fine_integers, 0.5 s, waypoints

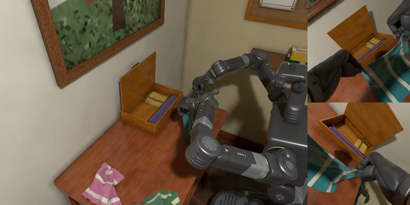R 519 -206 176, -5 -7 -100, 100 3 -5, 0, tips 14 39 125, 22 50 126, 4 49 126, -13 47 122, -27 48 109. L 521 0 194, 17 -20 -96, -95 24 -22, 0, tips 10 -43 125, 19 -48 125, 3 -50 127, -12 -47 122, -28 -49 109. Camera 237 894 982, 37 -69 -62, -88 -47 0
51913,-20647,17648,21713,22418,-1361,0,1386,3863,12482,2159,5030,12565,410,4880,12600,-1279,4678,12197,-2710,4847,10916,52091,18,19364,-18873,24635,-4158,0,1027,-4349,12464,1889,-4781,12466,331,-5002,12731,-1219,-4703,12190,-2757,-4872,10934

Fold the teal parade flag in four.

55389,-20621,14096,21646,22338,-1086,0,1647,5891,11717,1969,3893,12087,454,4248,12262,-1279,4672,12198,-2749,4909,10913,55558,-69,15794,-18773,24553,-4324,23,1774,-6780,11461,1958,-3512,11862,466,-4061,12236,-1219,-4697,12190,-2705,-4895,10923
